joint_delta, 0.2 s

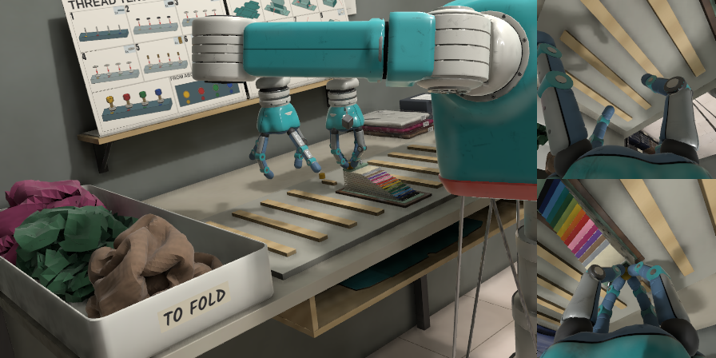R joints 77 27 -67 93 79 -93 87, 439 -49 83, 0 -1 -100, 99 -14 0, 10, tips 0 -12 123, 12 0 123, 0 11 123, -12 0 123. L joints 90 48 -83 100 -84 80 -33, 462 148 125, 0 -1 -100, -21 -98 1, 57, tips 0 35 124, 97 0 108, 0 -36 123, -95 0 110. Torso joints 415. Base. Camera -318 1101 456, 63 -73 -27, -77 -62 -13

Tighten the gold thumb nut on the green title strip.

R491495511498492490642490t500520488i475500481m500476483r527500480 L500500500500500500500501t500501499i500500500m500499500r499500499 B500500500
